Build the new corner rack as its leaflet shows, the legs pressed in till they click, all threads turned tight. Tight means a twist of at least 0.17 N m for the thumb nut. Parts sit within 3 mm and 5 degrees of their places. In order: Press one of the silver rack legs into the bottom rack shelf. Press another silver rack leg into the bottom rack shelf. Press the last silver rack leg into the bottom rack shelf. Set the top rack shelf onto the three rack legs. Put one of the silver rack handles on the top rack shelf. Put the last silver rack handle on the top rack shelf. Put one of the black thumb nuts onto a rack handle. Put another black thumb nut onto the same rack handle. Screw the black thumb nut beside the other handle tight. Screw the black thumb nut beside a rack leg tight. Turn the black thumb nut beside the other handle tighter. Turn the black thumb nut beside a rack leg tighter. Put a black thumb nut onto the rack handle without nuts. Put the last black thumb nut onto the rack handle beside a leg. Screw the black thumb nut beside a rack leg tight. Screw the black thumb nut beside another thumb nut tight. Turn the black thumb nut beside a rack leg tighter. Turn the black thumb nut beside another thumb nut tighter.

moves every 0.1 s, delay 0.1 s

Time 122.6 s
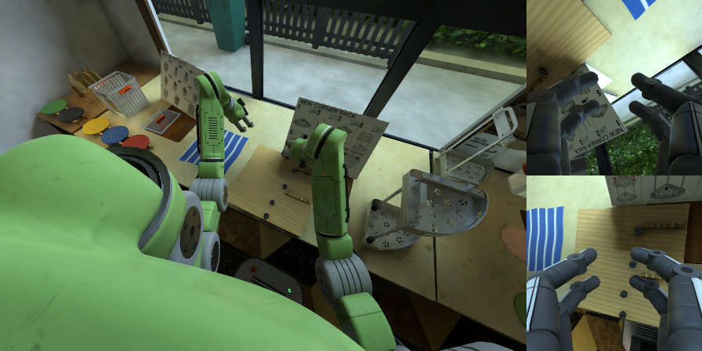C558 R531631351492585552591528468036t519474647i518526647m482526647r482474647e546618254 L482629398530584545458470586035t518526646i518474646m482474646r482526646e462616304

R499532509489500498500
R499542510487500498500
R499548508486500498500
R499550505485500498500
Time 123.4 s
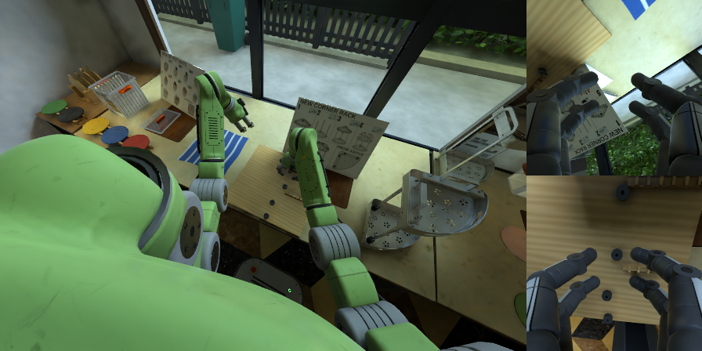C558 R530671356498599512592506461036t519474647i518526647m482526647r482474647e543615273 L482629398530584545458470586035t518526646i518474646m482474646r482526646e463616304

R500535502490500498500
R500524501494500499500
R500512499497500500500
hold
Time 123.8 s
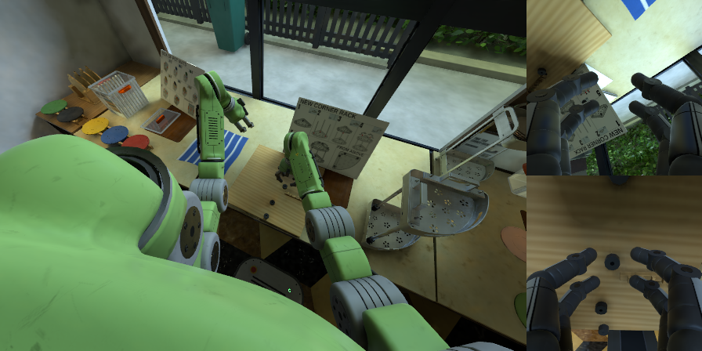C558 R530683356500600499592500460036t519474647i518526647m482526647r482474647e542612280 L482629398530584545458470586035t518526646i518474646m482474646r482526646e463616303

hold
hold
R499507501
R498515503
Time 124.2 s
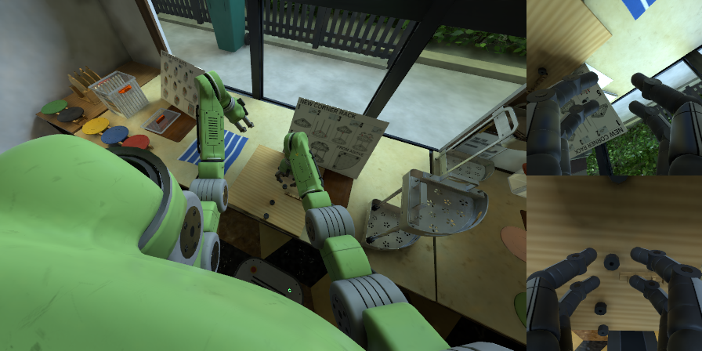C558 R530684357500600500592500460036t519474647i518526647m482526647r482474647e542612281 L482629398530584545458470586035t518526646i518474646m482474646r482526646e462616304

R499517502501499500500
R500515501
R500514499501500500500
R500512499t500504500i500497500m500497500r500503500
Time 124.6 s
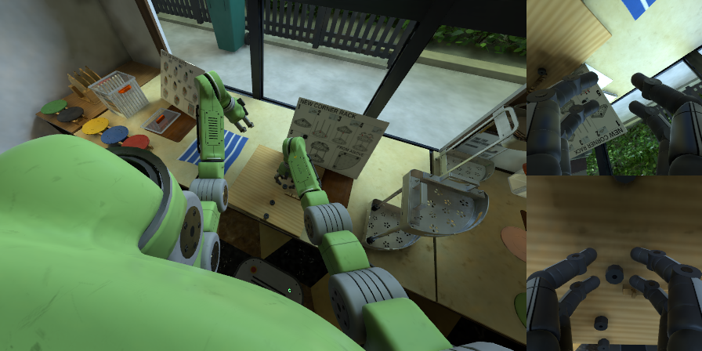C558 R530691358500600500592500461036t519474647i518526647m482526647r482474647e541613283 L482629398530584545458470586035t518526646i518474646m482474646r482526646e463616303

R500509498t500506500i500495500m500495500r500506500
R501503499501499500500t500506500i500495500m500495500
Rt500505500i500495500m500495500r500506500
R501500498500500500500t500504499i500495499m500496499r500505499
